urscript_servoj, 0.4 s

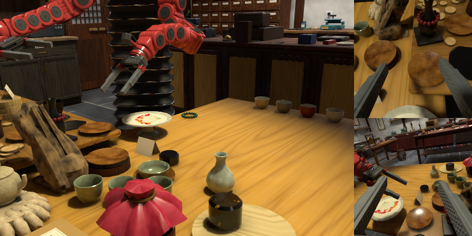R joints 76 22 -21 2 68 -33 95, 649 -261 299, 40 91 -7, 87 -41 -29, 80. L joints -32 4 31 25 -119 18 1, 670 -39 176, 64 -51 -58, -63 -78 -2, 80. Torso joints 667. Camera 1701 122 393, -96 3 -29, 4 100 -2
servoj([1.3219, 0.3819, -0.3609, 0.0326, 1.1878, -0.5759, 1.6544]) # right
rq_move(0) # right
servoj([-0.5644, 0.0777, 0.5355, 0.4321, -2.0724, 0.3073, 0.0255]) # left
rq_move(0) # left
set_torso([0.667])

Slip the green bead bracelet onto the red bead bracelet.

servoj([1.3230, 0.3795, -0.3616, 0.0359, 1.1837, -0.5769, 1.6620]) # right
servoj([-0.0923, 0.0366, 0.4984, 0.5058, -1.7675, 0.3377, -0.3427]) # left
